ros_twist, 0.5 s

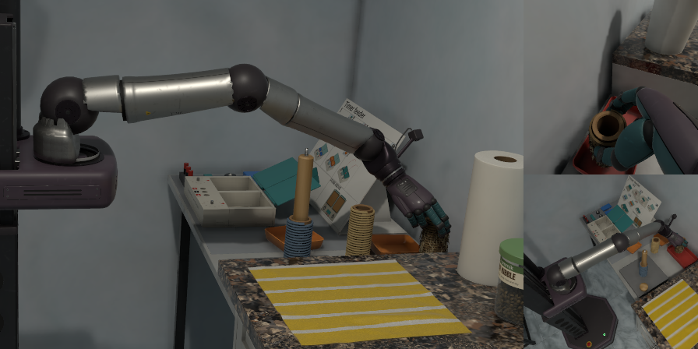R 865 -71 133, 57 7 -82, 12 -99 -1, 49, tips 16 16 124, 23 80 125, 6 80 125, -10 43 56, -22 41 51. Base. Camera -32 -1716 788, 27 92 -30, 96 -26 8

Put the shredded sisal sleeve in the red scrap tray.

twist: {linear: {x: 0.000, y: 0.000, z: -0.007}, angular: {x: -0.01, y: 0.01, z: 0.02}}
gripper: {position: 0.052}
thumb: {thumb_x: -0.002, thumb_y: -0.063, thumb_z: 0.014}
index: {index_x: 0.005, index_y: 0.033, index_z: 0.005}
middle: {middle_x: 0.001, middle_y: 0.037, middle_z: 0.007}
ring: {ring_x: 0.000, ring_y: 0.000, ring_z: 0.000}
little: {little_x: 0.000, little_y: 0.000, little_z: 0.000}
cmd_vel: {linear: {x: 0.000, y: 0.000}, angular: {z: 0.000}}
